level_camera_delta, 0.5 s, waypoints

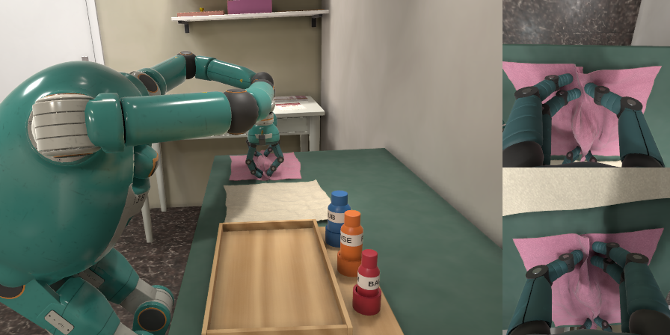R 22 400 1151, 0 100 -1, -100 0 3, 11, tips 0 -13 142, 12 17 145, -12 13 144. L 27 400 1348, -1 100 0, 100 1 -3, 10, tips 0 6 140, 12 -27 145, -12 -15 143. Base. Camera 1196, -1 32 95, 100 4 0

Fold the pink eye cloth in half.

R500501500500500500489t500511498i500489498m500492499 L501503500500500499490t500494499i500512498m500508500 B500500500
